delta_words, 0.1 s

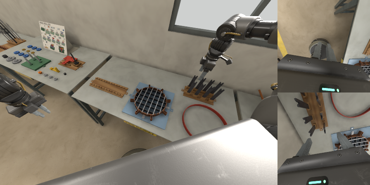R 426 453 502, 0 100 0, -40 0 -91, 84. L -493 471 220, 0 100 0, 63 0 78, 18. Base. Head -15 53. Camera 693, 0 80 60, 100 0 0

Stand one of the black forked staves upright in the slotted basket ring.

R right 1 down 31 away 1 close 33 L right 0
